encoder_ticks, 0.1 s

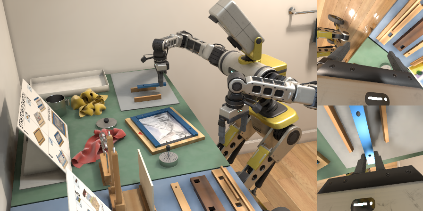R joints 121 86 -106 124 -80 101 57, 319 -356 68, 0 0 -100, -32 -95 0, 24. L joints 140 66 -121 103 -68 100 -43, 391 345 150, 1 0 -100, 97 22 0, 110. Torso joints 227. Base. Camera 1193 1332 933, -40 -79 -47, -88 47 -3
3421,3024,847,3458,1142,3201,2701,24,3639,2801,668,3223,1270,3189,1554,110,227,0,0,2048

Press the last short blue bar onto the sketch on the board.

3449,2914,800,3469,1178,3140,2784,0,3639,2802,668,3224,1269,3188,1554,110,227,0,0,2048
